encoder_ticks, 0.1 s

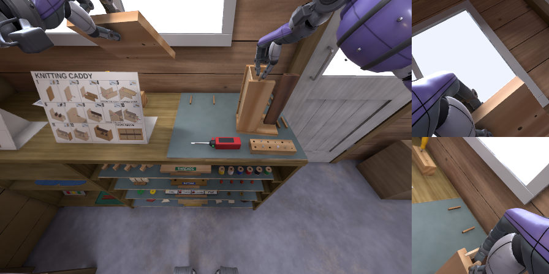R joints 111 43 -63 84 78 -77 9, 616 -177 300, 1 0 -100, 87 50 0, 0, tips 16 36 124, 16 59 126, 6 44 67, -10 42 60. L joints 114 78 -68 133 35 -46 65, 531 203 434, 74 -20 -65, -62 17 -76, 12, tips 16 -33 125, 24 -60 125, 8 -59 125, -11 -43 56. Torso joints 441. Base. Head 1 49. Camera 161 1 501, 66 1 -75, 1 -100 0
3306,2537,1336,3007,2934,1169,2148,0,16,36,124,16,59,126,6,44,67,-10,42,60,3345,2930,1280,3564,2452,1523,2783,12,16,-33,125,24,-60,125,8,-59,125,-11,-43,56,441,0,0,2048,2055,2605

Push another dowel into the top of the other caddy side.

3306,2538,1337,3008,2934,1169,2149,6,16,32,124,16,62,126,6,44,68,-10,41,61,3345,2931,1280,3565,2450,1523,2783,0,18,-70,107,21,-47,119,5,-39,113,-11,-43,56,441,0,0,2048,2055,2605
